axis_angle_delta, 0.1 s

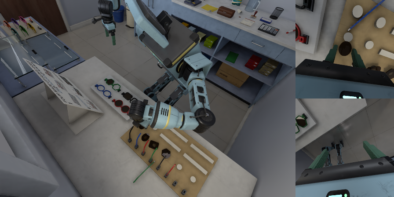R 401 -278 204, 0 0 -100, 0 -100 0, 110. L 490 336 26, -19 -6 -98, -40 92 2, 45. Base. Camera 702 662 793, -35 -49 -80, -85 52 6

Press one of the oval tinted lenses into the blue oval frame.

right position: 0.0 0.0 0.0
left position: -0.1 0.0 -0.3; rotation: 0.00 -0.74 -0.68 0.1
